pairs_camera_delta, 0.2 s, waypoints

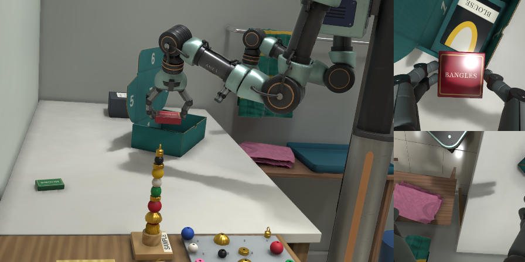R 163 -99 1763, -15 94 32, -91 -1 -42, 126, tips 0 -99 128, 12 99 131, -12 98 131. L -87 -51 1435, -13 81 58, 99 7 12, 69, tips 0 46 145, 12 -40 147, -12 -40 147. Base. Camera 1270, 11 -96 -27

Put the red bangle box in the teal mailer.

R: position x=+0 y=+0 z=+0 rotation rx=+0.0 ry=+0.0 rz=-0.1 thumb thumb_x=+0 thumb_y=+0 thumb_z=+1 index index_x=+0 index_y=+1 index_z=+0 middle middle_x=+0 middle_y=+1 middle_z=-1 | L: position x=+0 y=+0 z=+0 rotation rx=+0.1 ry=+0.0 rz=+0.0 grip=-14 thumb thumb_x=+0 thumb_y=-11 thumb_z=-1 index index_x=+0 index_y=+10 index_z=-1 middle middle_x=+0 middle_y=+10 middle_z=-1 | base forward=-4 left=+12 turn_left=-6.6
